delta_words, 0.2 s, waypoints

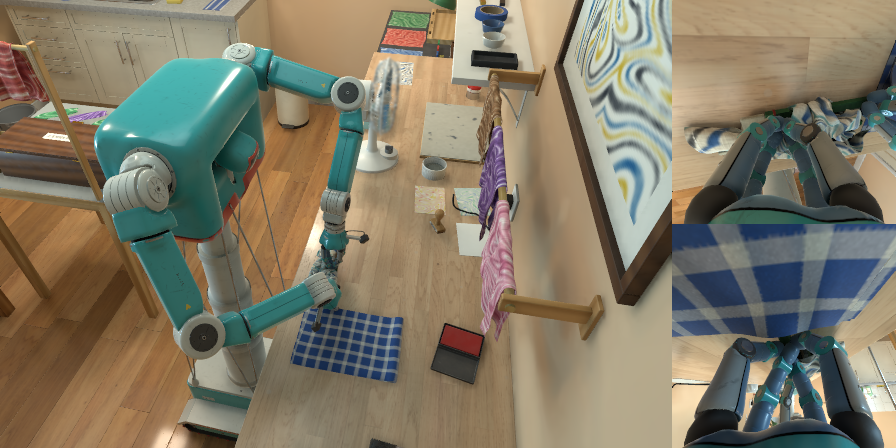R -22 1079 843, 12 82 56, -51 -43 75, 0, tips 0 -9 120, 17 0 124, 0 3 121, 11 0 118. L -14 1070 955, -4 98 -20, 55 -15 -82, 0, tips 0 4 125, 6 0 125, 0 -10 123, -7 0 124. Base. Camera 2011, 0 69 73, 100 1 0

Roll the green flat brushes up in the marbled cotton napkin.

R down 1 tipaway 0t500507496i478500488m500484489r508500494 L right 1 up 1 close 1t500483489i475500482m500520488r524500484 B500500500
